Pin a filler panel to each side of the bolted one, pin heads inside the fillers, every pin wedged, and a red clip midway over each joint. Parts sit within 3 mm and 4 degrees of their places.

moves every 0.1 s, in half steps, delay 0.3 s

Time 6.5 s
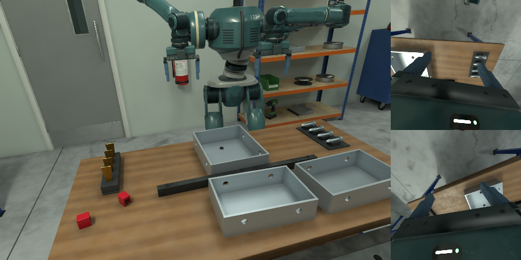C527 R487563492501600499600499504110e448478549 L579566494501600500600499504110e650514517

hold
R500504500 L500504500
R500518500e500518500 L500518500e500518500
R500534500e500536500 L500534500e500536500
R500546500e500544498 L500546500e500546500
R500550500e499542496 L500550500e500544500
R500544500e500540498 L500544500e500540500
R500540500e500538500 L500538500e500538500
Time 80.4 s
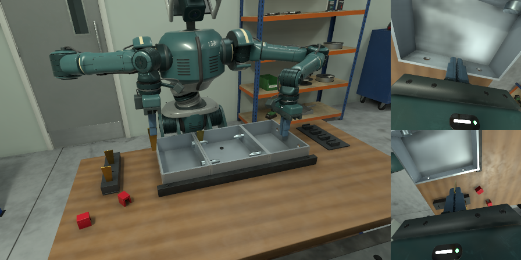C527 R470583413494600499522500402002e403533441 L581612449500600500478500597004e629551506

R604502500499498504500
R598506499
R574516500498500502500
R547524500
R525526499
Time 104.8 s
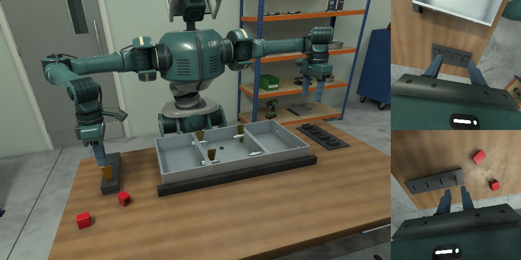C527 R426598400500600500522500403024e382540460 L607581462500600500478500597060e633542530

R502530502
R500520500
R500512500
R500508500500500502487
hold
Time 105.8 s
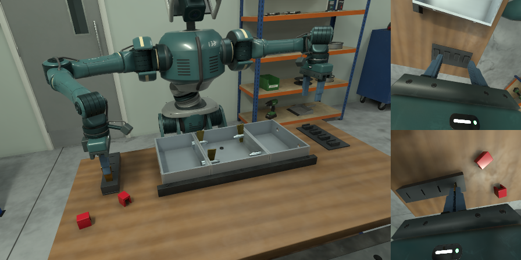C527 R427608400499600500521500402002e382542459 L607581462500600500478500597060e633542530

hold
R500488502500500498500
R500468500
R500438500500500500500e499476504
R506416501
R526410504
R552420507
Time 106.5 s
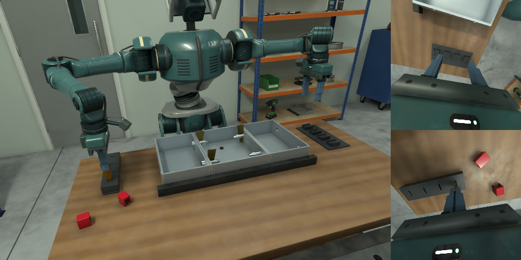C527 R427603400500600500521500402002e382542460 L607582462500600500478500597060e633542530

R577450513500500498500
R597480517501500496500
R604496519
R605500517501500496500
R607500517e553486454
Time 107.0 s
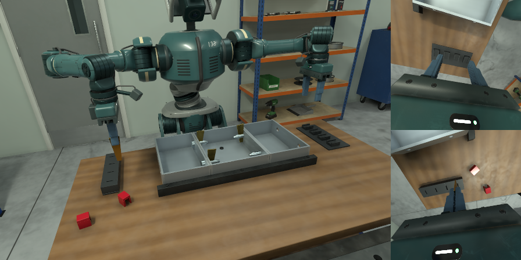C527 R441584403501600500521500402002e385535456 L607581462500600500478500597060e633542530

R604500519501500496500e559484456
R604500519e565484457
R606500519501498496500
R607500517
R605500517501500496500
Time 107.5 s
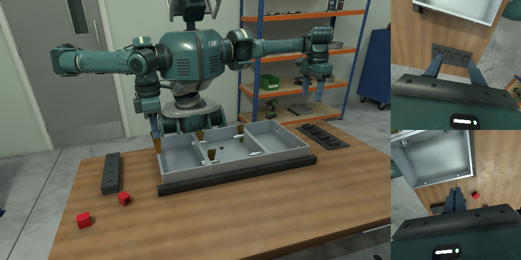C527 R473584409503600501522500402002e404531441 L607582462500600500478500597060e633542530

R604500519
R606500519499500496500
R606500519499500496500
R604500519501500496500e591494485
R605498517501498496500e592494492
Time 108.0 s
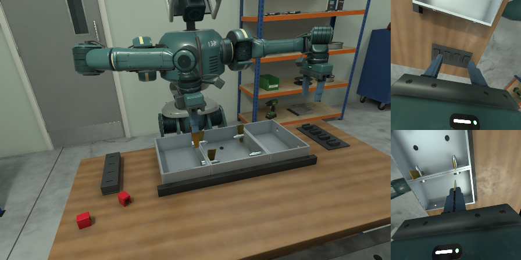C527 R499584414505600502522500402002e422530433 L607581462500600500478500597060e633542530

R605498517e593498498
R602502518501500496500e596502503
R599506518
R575516512498500498500
R549524509498500498500
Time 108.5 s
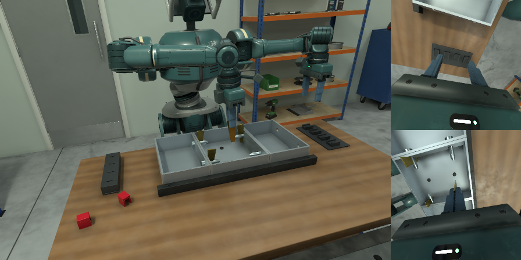C527 R531584420508600503522501403002e453529430 L607582462500600500478500597060e633542530

R526524504
R510520502
R502514500
R500510500
hold
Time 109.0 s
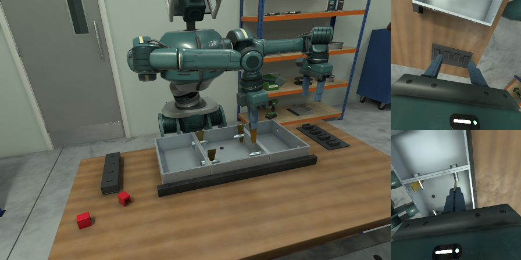C527 R544589422509600502522500402002e464532432 L607582462500600500478500597060e633542530

hold
hold
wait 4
R508504502498500500500
R515510505496500499500
R517518506
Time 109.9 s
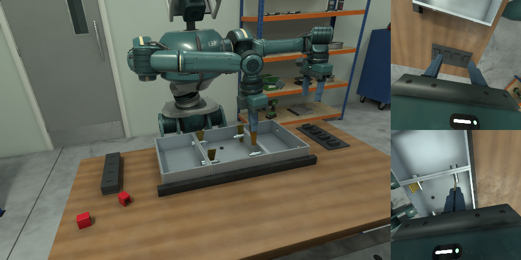C527 R544590422509600502522500403002e465533432 L607582462500600500478500597060e633542530

R513520505498500500500
R507518504
R502514500
R500510500
R500506500
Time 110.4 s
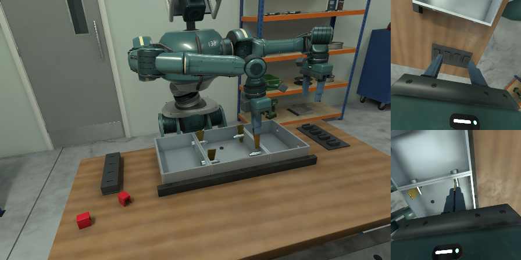C527 R547594423510600500522498403002e468534433 L607582462500600500478500597060e633542530

hold
hold
R500500500
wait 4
R500500500
R500502498
R500504498
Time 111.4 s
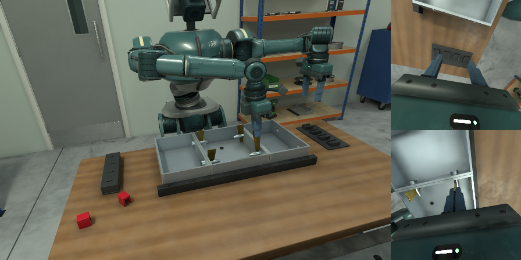C527 R548596423510600500522498403002e468535433 L607582462500600500478500597060e633542530

R500506500
R500508500
R500508500
R502506500
R502508500
R500510500
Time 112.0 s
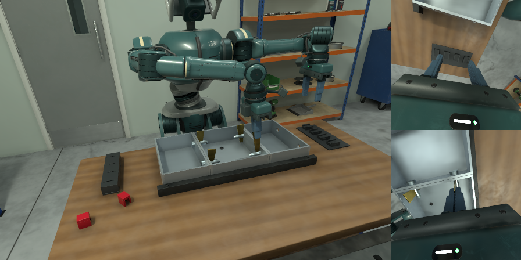C527 R548598423510600500522498403002e468536433 L607582462500600500478500597060e633542530

R500512500
R502512500
R502510500
R500506498502500500500
R500502498506500501500
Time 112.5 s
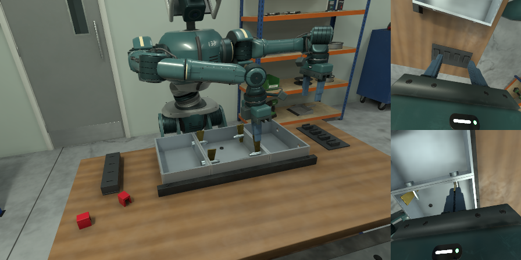C527 R548601423510600500522498403002e468538433 L607581462500600500478500597060e633542530

R501500496510500502500
R501500496510500502500
R500500498508500502500
R500498498
R500498500498500500500
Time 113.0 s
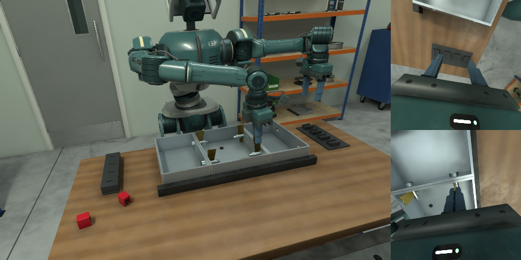C527 R548602422508599506522504403002e470540433 L607582462500600500478500597060e633542530

R499500504490500498500
R499502504490500498500
R500506502494500499500
R502510500
R502510500
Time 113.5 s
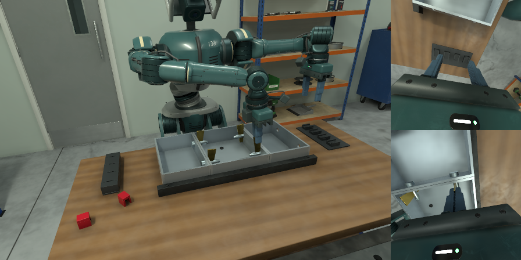C527 R548602423509600503522501403002e470539433 L607582462500600500478500597060e633542530

R500510500
R500510500
R502510500
R502510500
R502508502500500500522
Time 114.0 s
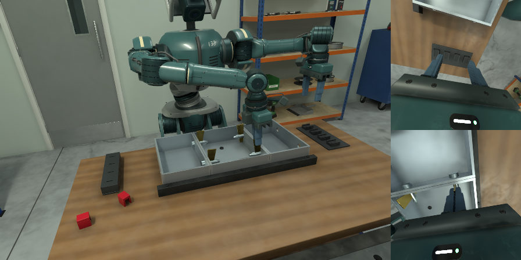C527 R548604423509600502522500403002e470540433 L607582462500600500478500597060e633542530

R502506502
hold
hold
hold
hold
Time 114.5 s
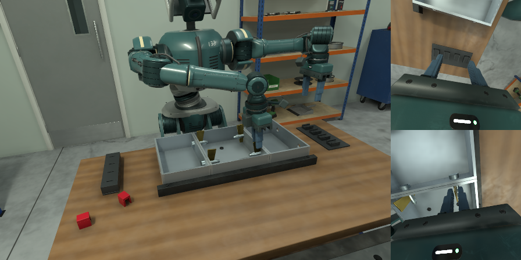C527 R549606423509600502522499402016e470541433 L607582462500600500478500597060e633542530

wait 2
R500486500
R498468500
R491442496
R476430489
R446448474500498502500
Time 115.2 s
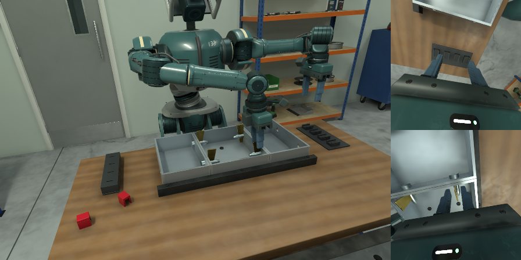C527 R549604423509600502522500403024e470541433 L607582462500600500478500597060e633542530

R416478461500496502521
R405496457500494502500
R403500456
R405500459499496504500
R403500458501496504500
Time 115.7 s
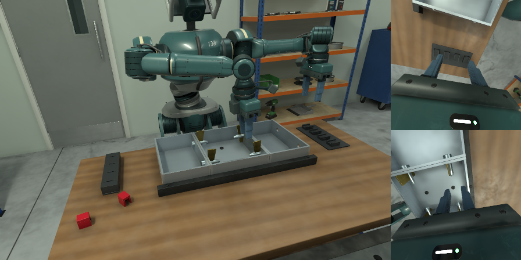C527 R534592416509600501524499403030e459534431 L607582462500600500478500597060e633542530

R403502456502496502500
R403502456500496502500e428496509
R405500458499496504500
R405498457499496504500
R403502456500496502500
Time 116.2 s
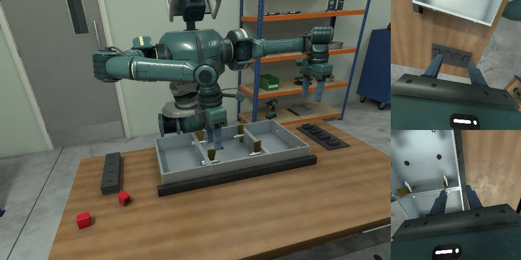C527 R508592404507600501528499404045e436534430 L607582462500600500478500597060e633542531

R403502456500496502500
R403500456499496504500
R403500456499496504500
R405500457500496502500
R405500457500496502500
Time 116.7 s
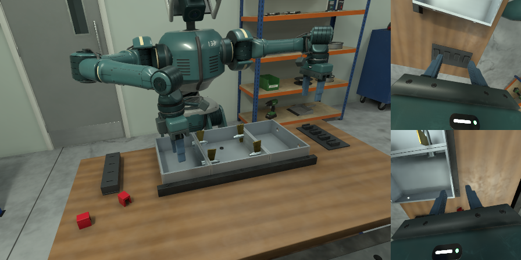C527 R481592392505600501532499405045e418535434 L607581462500600500478500597060e633542531

R403500458499496504500
R403500458499496504500
R405500457500496502500e484500509
R403502456500496502500e491496504
R405502457500496502500
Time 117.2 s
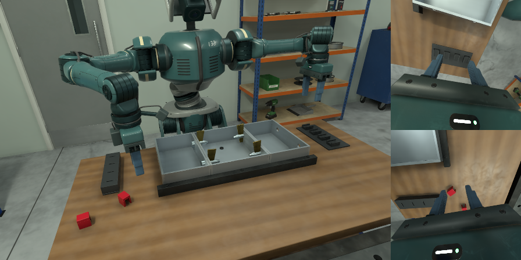C527 R452592379502600500536499407045e406537439 L607581462500600500478500597060e633542530

R407504457499496504500
R416526463
R433550471500498502500
R461556481500498502500
R485550493
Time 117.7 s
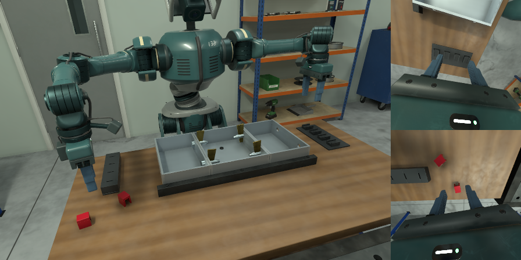C527 R426595367501600500539500408045e406538439 L607581462500600500478500597060e633542530

R498538500
R500526500
R502514498
R502508498
hold
